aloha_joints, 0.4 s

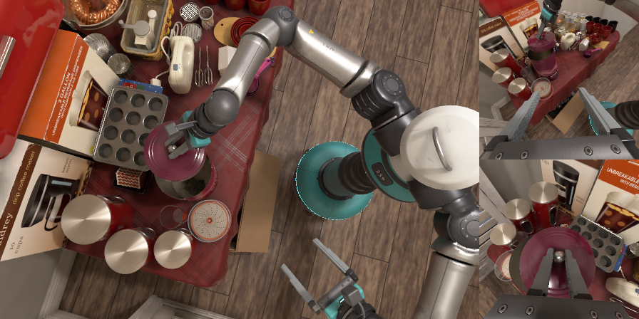R joints 110 65 -91 100 -106 77 46, 525 -324 294, 63 -10 -77, -18 -98 -2, 22. L joints 78 43 -34 108 -71 90 -17, 382 52 368, 14 -74 -66, -99 -12 -7, 80. Torso joints 139. Camera 447 -111 1100, -7 -13 -99, -87 50 0
[1.358, 0.756, -0.602, 1.878, -1.241, 1.565, -0.290, 1.00, 1.919, 1.143, -1.581, 1.753, -1.853, 1.341, 0.811, 0.28, 0.139]

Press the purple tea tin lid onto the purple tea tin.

[1.358, 0.757, -0.601, 1.878, -1.241, 1.564, -0.290, 1.00, 1.882, 1.067, -1.575, 1.780, -1.882, 1.330, 0.929, 0.00, 0.139]
